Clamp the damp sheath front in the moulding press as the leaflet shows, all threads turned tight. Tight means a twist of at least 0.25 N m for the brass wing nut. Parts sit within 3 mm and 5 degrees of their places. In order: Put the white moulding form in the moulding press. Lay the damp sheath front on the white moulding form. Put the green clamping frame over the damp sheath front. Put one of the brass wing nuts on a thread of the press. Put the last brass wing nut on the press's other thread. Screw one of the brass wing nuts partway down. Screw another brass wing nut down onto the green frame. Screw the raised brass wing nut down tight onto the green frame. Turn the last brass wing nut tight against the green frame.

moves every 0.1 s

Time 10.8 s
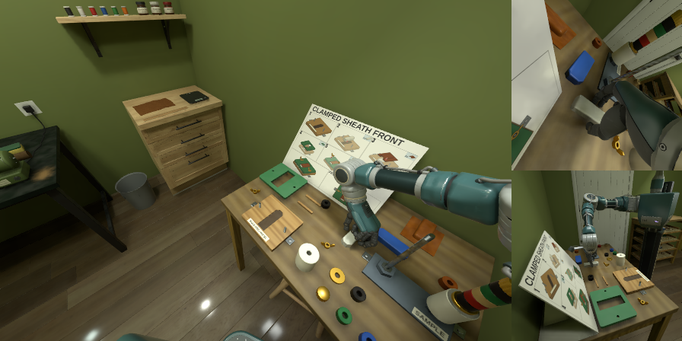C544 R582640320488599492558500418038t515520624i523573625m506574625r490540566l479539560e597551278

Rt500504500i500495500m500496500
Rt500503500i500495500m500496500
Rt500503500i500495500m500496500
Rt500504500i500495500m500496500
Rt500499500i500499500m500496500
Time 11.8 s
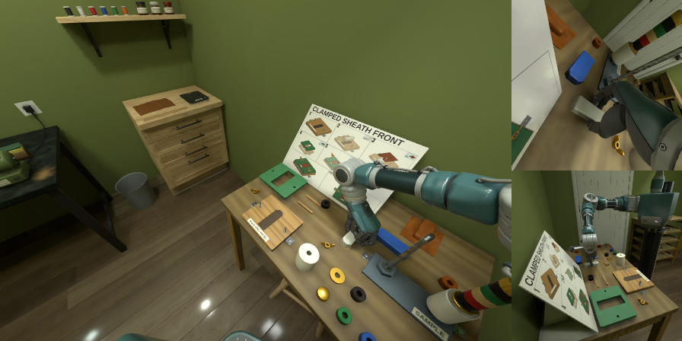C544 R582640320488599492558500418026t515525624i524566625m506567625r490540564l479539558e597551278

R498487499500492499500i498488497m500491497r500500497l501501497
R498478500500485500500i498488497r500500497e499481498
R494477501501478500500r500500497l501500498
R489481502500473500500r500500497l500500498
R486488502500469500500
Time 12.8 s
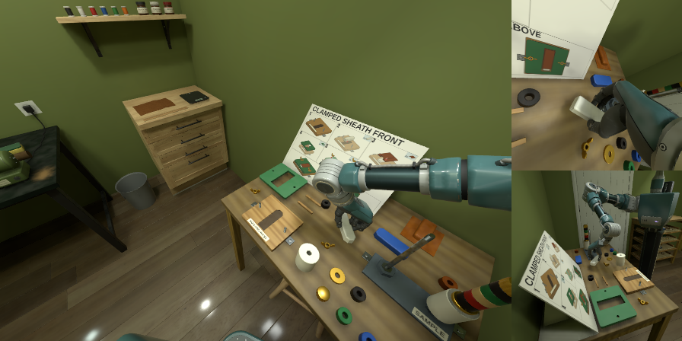C544 R572628322500599486600500498026t515525624i524566626m506567625r490541557l478541552e594537278

R482496503500468500500e503496496
R482496503501468500500e508503494
R480496503501468500500r499501499l500501499
R479496503500468500500
R477496504500468500500
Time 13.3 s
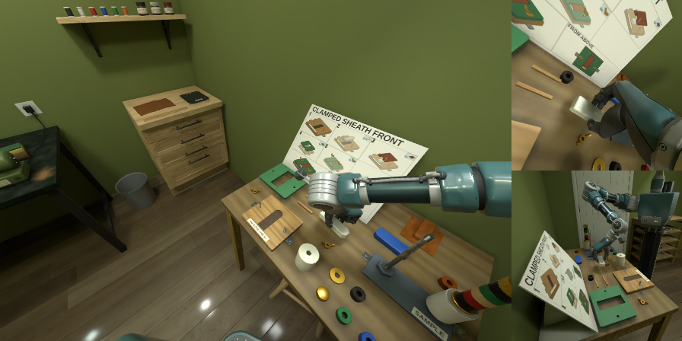C544 R562627324508599488584500554026t515525624i524566626m506567625r490542556l478542551e596536276

R475496504500468500500e500493497
R474497504501468500500e498493498
R472497505501468500500e499494498
R469498505500468500500e500497499
R467498506500468500500e498497501
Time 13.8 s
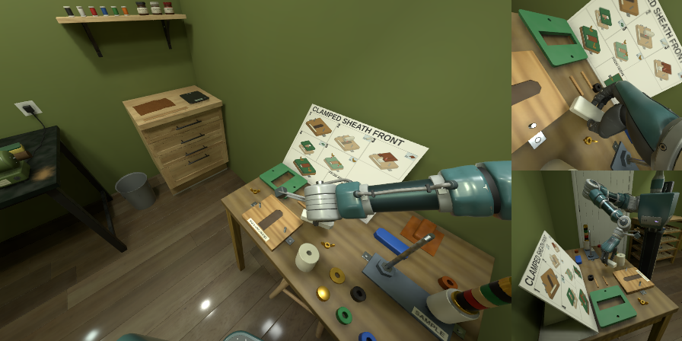C544 R548625327513599494540500591026t515525624i524566626m506567625r490542556l478542551e595533275

R464499507500468500500e496498503
R462499507500468500500e495497504
R461499507500468501500e493499505
R461499507500468501500e492499506
R461500507500468500500e492499507
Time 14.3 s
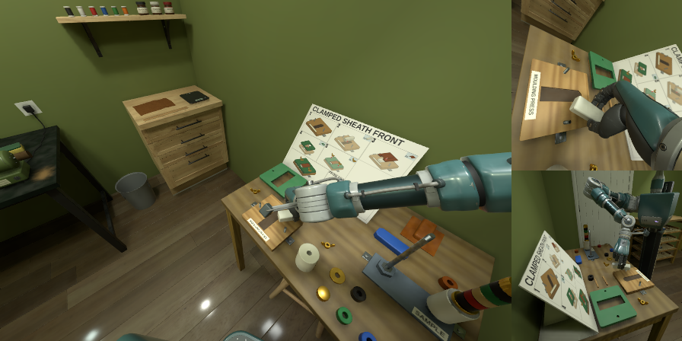C544 R529625331514599502483501599026t515525624i524566626m506567625r490542556l478542551e591531278

R461500507501468500500e488499509
R462500508501469501500e486496509
R464502507500470501500
R472508505500477500500
R482514503500485500500
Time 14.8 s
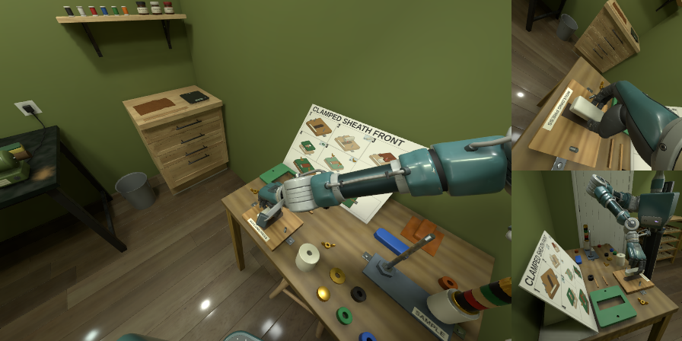C544 R512628335511599509438500579026t515525624i524566626m506567625r490542556l478542551e583530283

R492514501500493500500
R497510501
R499505500t503521494r500501500
R499503499
hold
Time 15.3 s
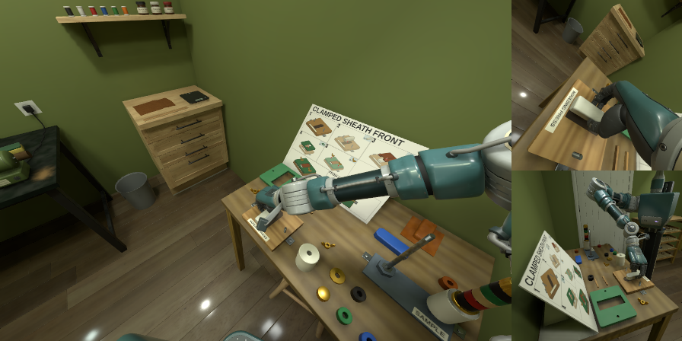C544 R511632335511599509435500576026t515525624i524566626m506567625r490543556l478542551e582534285

hold
hold
R504502496502503503500
R509505494504506505500
R509508494504505504500
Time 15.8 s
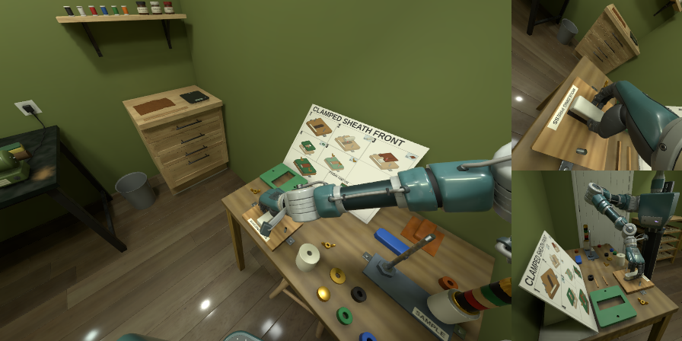C544 R513633334507599512440495580026t515525624i524566626m506567625r490543556l478542551e588539283

R504508497502502503500
R501506499
R501502500500500500500
R500501500499500497500
R498502500498500494500
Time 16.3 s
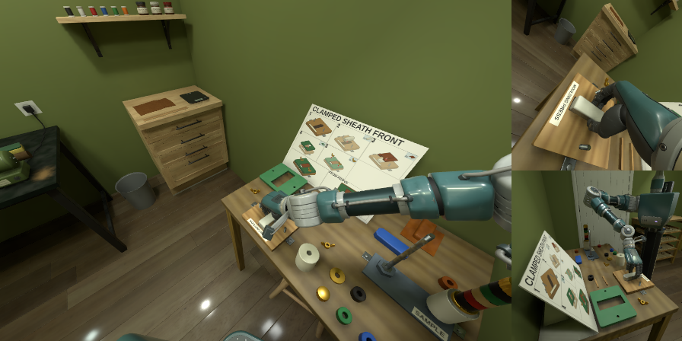C544 R514635334507599512440495580026t515525624i524566626m506567625r490543556l478542551e590543282

R496503500498500494500
R497503500
hold
hold
hold
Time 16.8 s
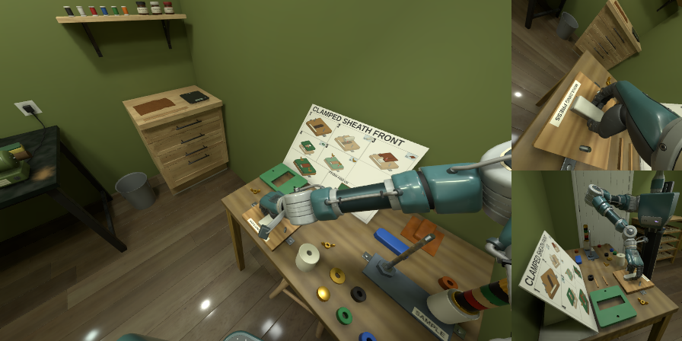C544 R514636334511599510440498580026t515525624i524566626m506567625r490543556l478542551e587541284

R499497499
R499494499
R499494500e496491500
R498496500e496493501
Re497496501
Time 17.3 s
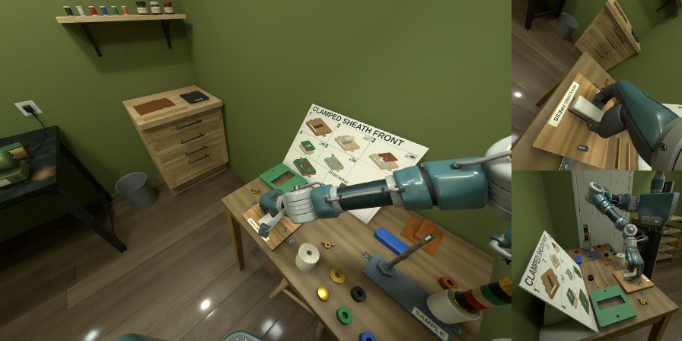C544 R514634334511599510440498580026t515525624i524566626m506567625r490543556l478542551e586538284

R499499499
hold
hold
hold
R499499500501500502500
R500498499502499504500
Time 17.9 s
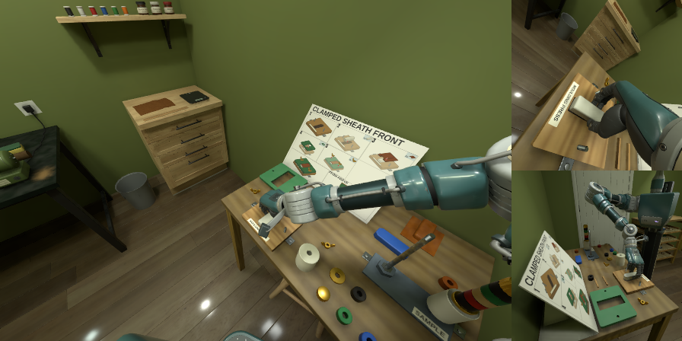C544 R514634334510599511440498580026t515525624i524566626m506567625r490543556l478542551e587539284

R500501499501499504500
R500503499501500503500
R500503500
R502501500
R500502500499500497500
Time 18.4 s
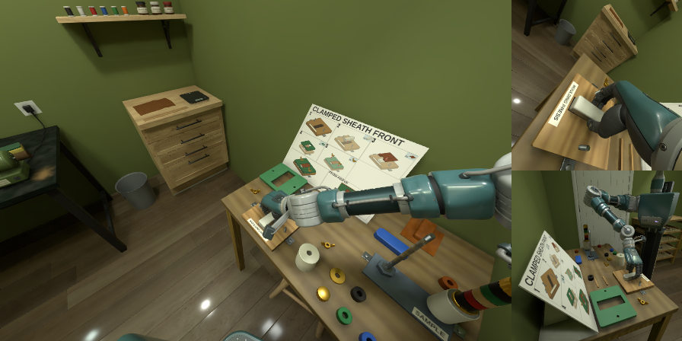C544 R515635334506599512440494580026t515525624i524566626m506567625r490543556l478542551e591542282

R497503500498500495500
R496503500498499495500
R497503500499500497500
hold
R499500499500500499500
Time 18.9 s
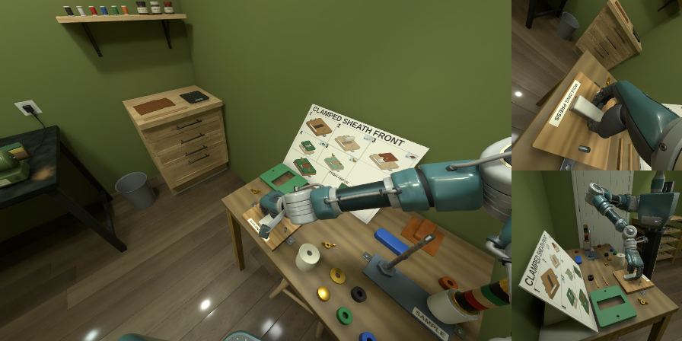C544 R514636334512599510439499580026t515525624i524566626m506567625r490543556l478542551e586540285

hold
hold
Rt502516496i499491497m499493497
R499499499t501505499i500497499m500498499
R499498499t500499500i500501500m500501500
R499496500t500499500i500501500m500501500
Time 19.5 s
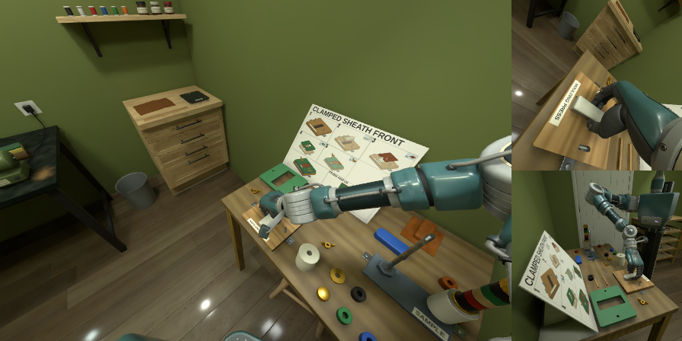C544 R514636334512599510439499579029t515524624i524567626m506568625r490543556l478542551e586539285

R499486500t500498500i500502500m500502500
R501475499t500498500i500502500m500502500
R508468498t500495500i500507500m500505500r500499501l500499501
R518466497t500490500i500512500m500510500r500500503
R536465496t500492500m500509500r500499504l501498505e525475467
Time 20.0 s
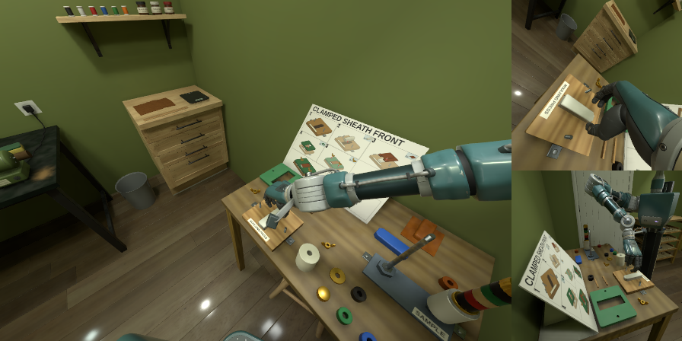C544 R520622333512599510439499579045t515517624i524577626m506576625r490542558l478541552e588528279

R549465494500500499500r500497504l501499504e542489455
R557466493i500501500r500498506l501499506e549503448
R558468493500499499500m500501500e546511446
R559472494r500500504l500499504e540514446
R560477493l500500502e534517447
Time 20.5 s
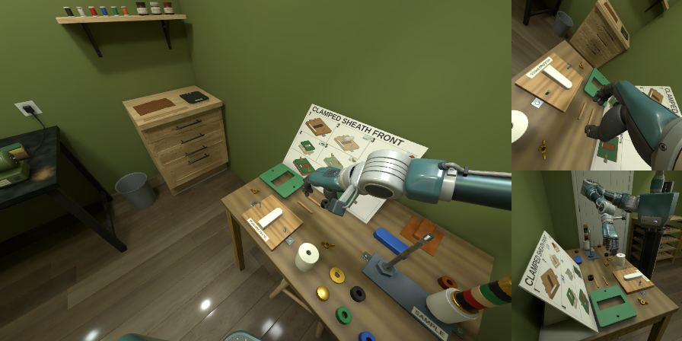C544 R550606331513599511439499579052t515513624i524580626m506580625r490540565l478539559e610529253

R563484493500500498500e527519451
R565490493r500500501e522519454
R565495493500499498500e517519459
R565499492e513519464
R565503492e510519468
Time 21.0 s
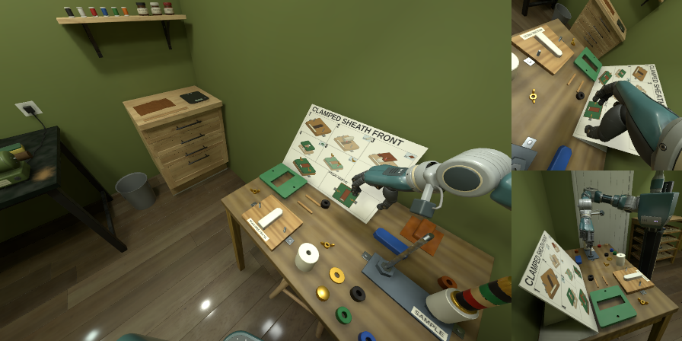C544 R584602327514598511438500579052t515513624i524580626m506580625r490540566l478539560e621538230

R565505493e507518475
R564511493500500498500e505517481
R563518493e504518487
R560526493e503517493
R557531494501499499500e502516498
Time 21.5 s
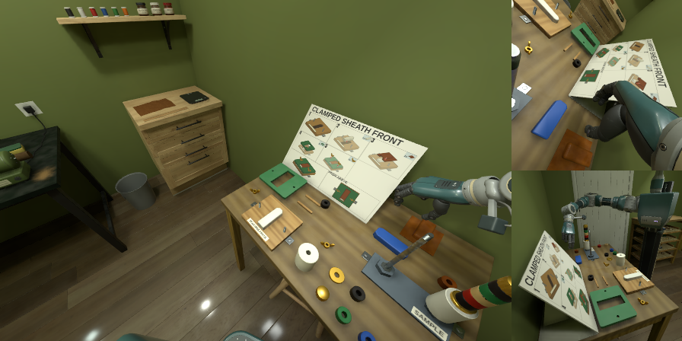C544 R617612324515598511438500579052t515513624i524580626m506580625r490540566l478539560e623547221

R555535494
R553535494
R546531494500500498500
R535524496
R520516497
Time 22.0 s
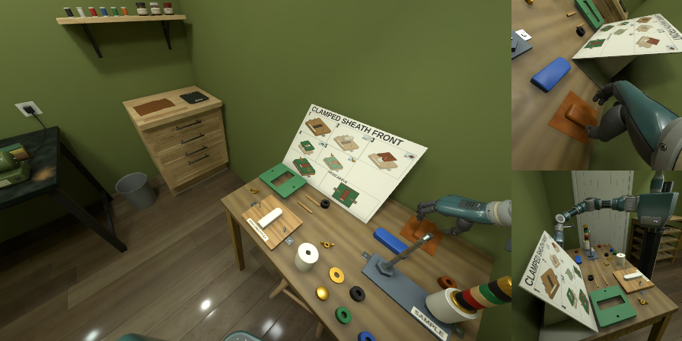C544 R641627322516598512438500578052t515513624i524580626m506580625r490540566l478539560e623556225

R508510498
R501505499
R499502500
hold
hold
hold
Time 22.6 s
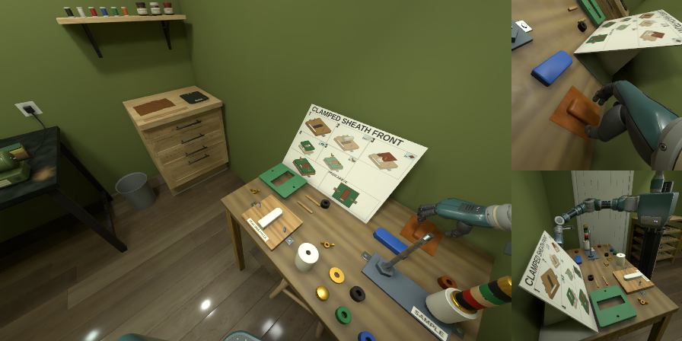C544 R642630322516598512438501578052t515513624i524580626m506580625r490540566l478539560e623557226

R497506501
R495513502e500504508
R495518503e499505510
R497518502501500500500
R498517501
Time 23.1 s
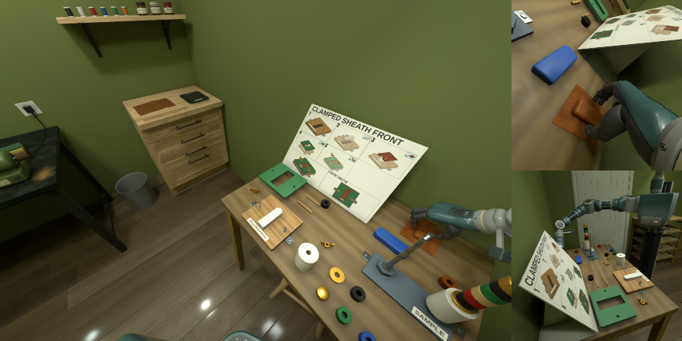C544 R641637323516598513438500578052t515513624i524580626m506580625r490540566l478539560e623559229

R498513499
R498506499
hold
Ri500501500
hold
Rt500503500i500497500m500497500
Rt500505500i500495500m500495500
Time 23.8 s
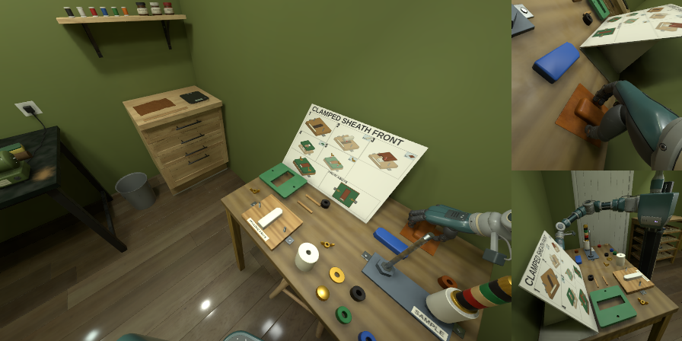C544 R641640323516598513438500578051t515514624i524580625m506580625r490540566l478539560e623561230

R499501499t500505500m500495500
Rt500505500i500495500m500495500
Rt500499500i500495500m500495500
Ri500495500m500495500
Ri500495500m500495500
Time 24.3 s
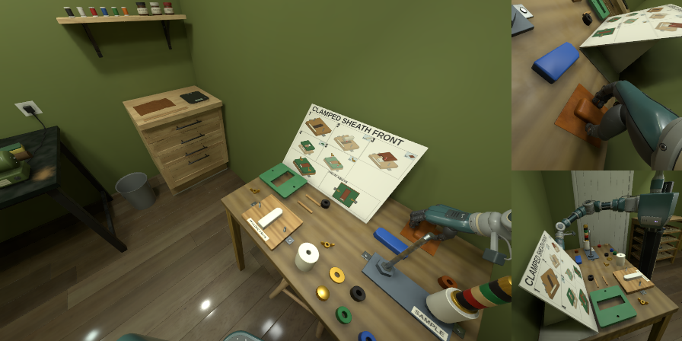C544 R641640324516598513438499578042t515516624i524575626m506571625r490540566l478539560e623561230

Ri500495500m500495500
Ri500495500m500495500
Ri500495500m500495500
Ri500495500m500501500
Ri500495500
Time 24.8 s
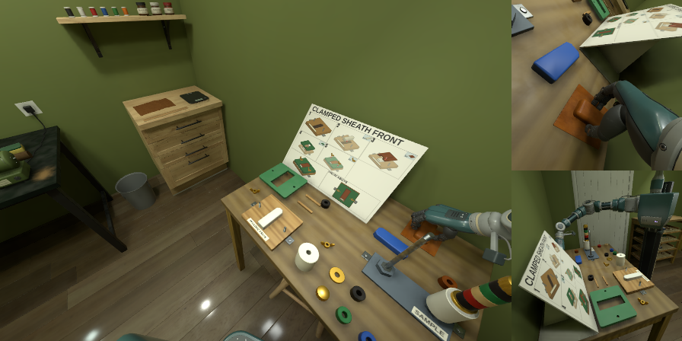C544 R641640324516598513438499578038t515515624i523568626m506566626r490540566l478539560e623561230

Ri500495500
Ri500494500
Rt500503500i500499500m500499500
R499502498t500508499i500497499m500497499r500500499
Rt501512498i500495498m500495498r500500497l501500497
Rt501514498i499493498m500495498
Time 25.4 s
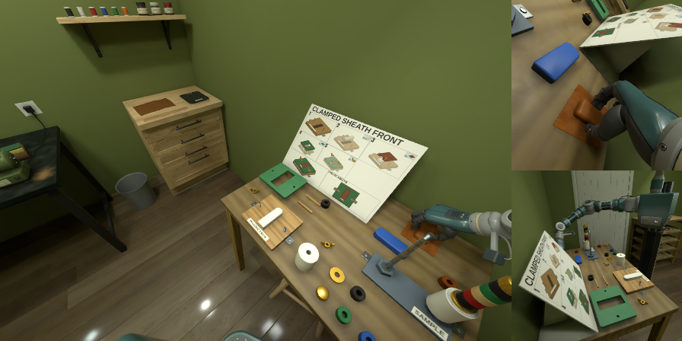C544 R641640324516598513438499578035t515516624i524566626m506566625r490540565l478539559e623561230

R498500498r500500497
R498490498499502500500m500495499r500500497l501500498
R497477499499505500500i499492498l501501498
R491463501500511499500t501511499i500493498m500496499r500500497l501500498
R482456502500517499500t501509499i500494499m500497499r500500497l500500498e501473484
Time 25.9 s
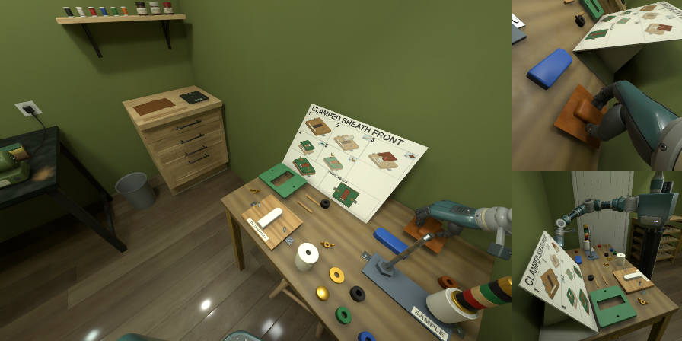C544 R640632323517598511444500583034t515517624i524566625m507566625r490540561l479540555e623557226

R476454502500522500500t501510499l500500498e500471484
R473456503500524500500t501511499r500501497l500500498e498470487
R472458503500525501500t501513498i499493498m499496498l500501498e498478490
R472456504500526501500e498486493
R473456503500527500500r500501499e499494497
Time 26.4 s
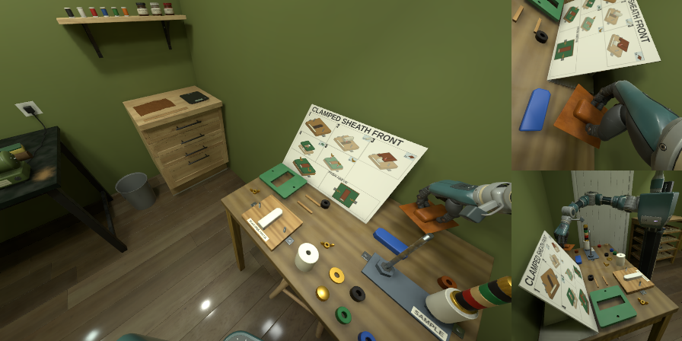C544 R627610325520598503483500598034t515517624i524566626m506566625r490541557l479540552e623544219

R471452504500529500500l500501499e499494504
R468447504500531500500e496483515
R465446505500532500500i499492498r499501499e492472524
R464447505500533500500e488467531
R461454505500533500500e483464537
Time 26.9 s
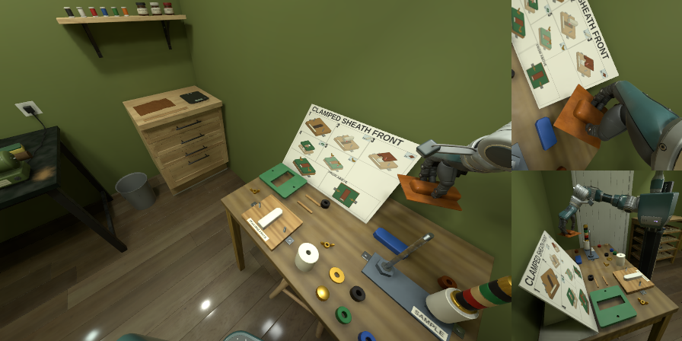C544 R612584326519598493536500593034t515517624i524566626m506566624r490542556l478541551e620534228

R457461505500533500500e477462542
R451471506499533501500e472465547
R446480506499532501500e466467550
R441491507499532501500e458469552
R438497507499533500500e453475553
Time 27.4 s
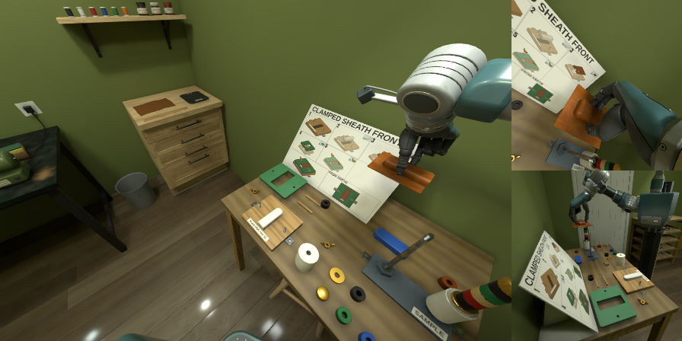C544 R586570329512598483581500558034t515517624i524566626m506566624r490542556l478542551e604516251

R437501507499533500500e449482552
R437504507500532501500e443482546
R440512506500532501500e439484541
R443521505500532500500e444497539
R449534505500531500500e455515540
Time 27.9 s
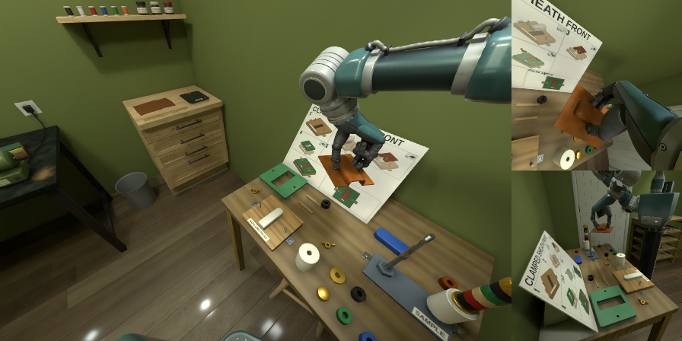C544 R555575332501598479600500503034t515517624i524566626m506566624r490542556l478542551e576508274

R455544504500529500500e465527538
R461550504500528501500e471533534
R463552503500527501500e475539531
R463553503500526500500e484552529
R464553502500525500500e492564527
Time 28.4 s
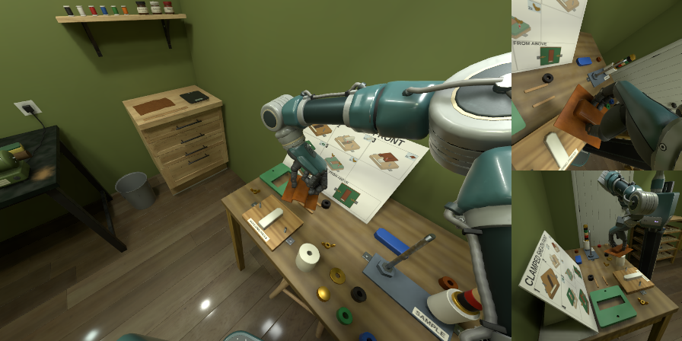C544 R534600334491598481589500455034t515517624i524566626m506566624r490542556l478542551e561526292

R467550502501524500500e495568522
R469546502500523500500e484548514
R473541501500520500500e468516509
R478536501501515500500e463499506
R486526501501510500500e473500503
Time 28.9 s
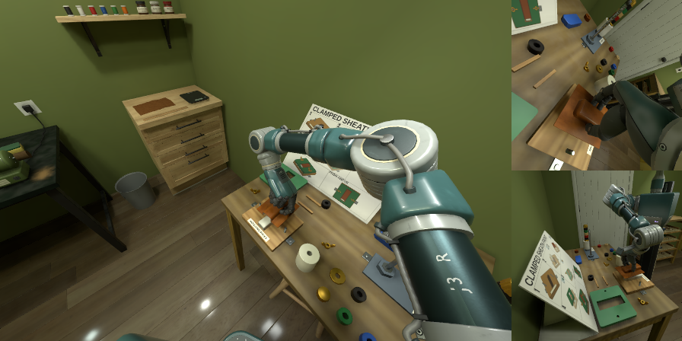C544 R519624335485598486566499425034t515517624i524566626m506566624r490542556l478542551e550544299

R494517500t502513498i498492497m500496499r500501500e487505501
R499509500
Rt502509499i498493498m500498500
R500501499501500500500
hold
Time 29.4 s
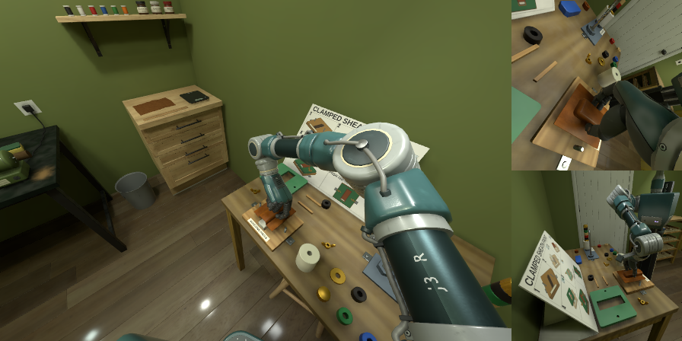C544 R517629336484598487563500423034t516517624i523566625m506566625r490543556l478542551e546546299

hold
R500499499
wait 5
R500500499
Rt500509499i500493499
hold
R500499499
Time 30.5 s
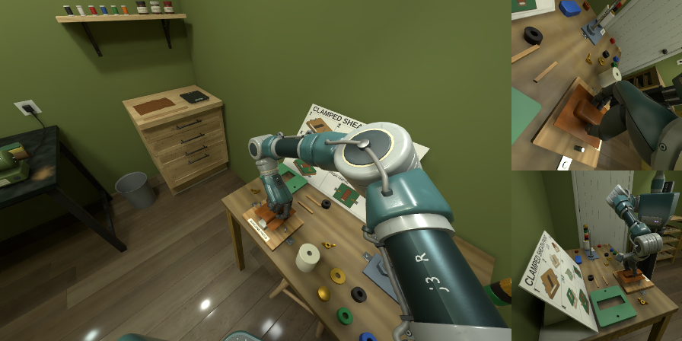C544 R518629336484598487563500423034t515517624i524566626m506566625r490543556l478542551e546545299

R500500499500500501500
R501504498498499503500
R503508497496498504500
R503511498496499503500e504519502
R501511499e503517501
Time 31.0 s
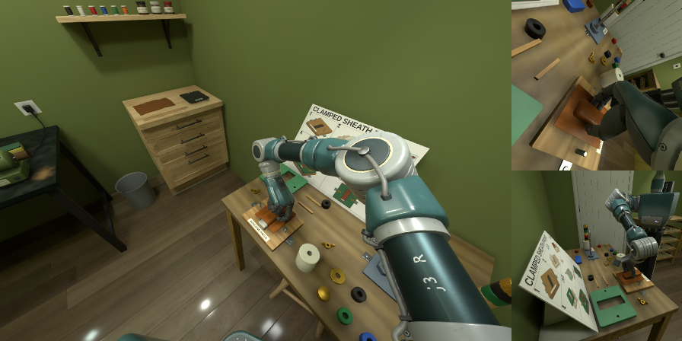C544 R518633335480596482565499424034t515517624i524566626m506566625r490543556l478542551e548550300

R499509499e503514500
R499505499e502510500
R500502499e503509500
R500501499e504508499
hold
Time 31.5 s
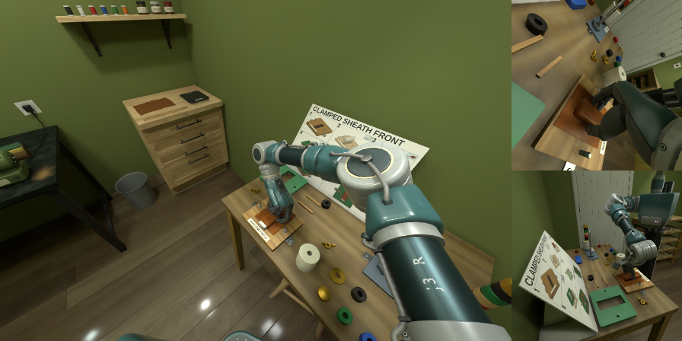C544 R519635335480596482564499424034t515516624i524566626m506566625r490543556l478542551e550554300

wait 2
Rt500505500i499497499m500499500
R499499499t500499500i500499500m500499500e501504500
R499498499i500501500m500501500e502505500
R500496499500498500500t500499500i500502500m500502500e504505499
R500486499501488499500t500498500i500503500m500503500e504502500
